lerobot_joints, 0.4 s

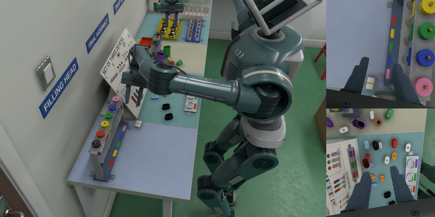R joints 133 72 -124 99 -77 96 104, 419 -419 318, 0 -1 -100, -99 -17 1, 32. L joints 98 4 -109 74 87 -99 153, 510 74 204, 9 48 -87, 99 -9 5, 39. Torso joints 450. Base. Camera 244 916 991, 12 -72 -69, -99 -16 0
{"right_j1.pos": 132.7, "right_j2.pos": 72.1, "right_j3.pos": -123.8, "right_j4.pos": 98.7, "right_j5.pos": -77.1, "right_j6.pos": 95.8, "right_j7.pos": 103.8, "right_grip.pos": 29, "left_j1.pos": 97.9, "left_j2.pos": 4.0, "left_j3.pos": -109.4, "left_j4.pos": 73.8, "left_j5.pos": 87.3, "left_j6.pos": -99.0, "left_j7.pos": 153.3, "left_grip.pos": 35, "t1.pos": 450.3, "forward.pos": 0.0, "left.pos": 0.0, "turn_left.pos": 0.0}

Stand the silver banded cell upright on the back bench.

{"right_j1.pos": 132.8, "right_j2.pos": 72.1, "right_j3.pos": -123.8, "right_j4.pos": 98.7, "right_j5.pos": -77.1, "right_j6.pos": 95.9, "right_j7.pos": 103.8, "right_grip.pos": 29, "left_j1.pos": 97.9, "left_j2.pos": 4.1, "left_j3.pos": -109.5, "left_j4.pos": 73.9, "left_j5.pos": 87.3, "left_j6.pos": -99.0, "left_j7.pos": 153.3, "left_grip.pos": 35, "t1.pos": 450.3, "forward.pos": 0.0, "left.pos": -53.1, "turn_left.pos": 0.0}
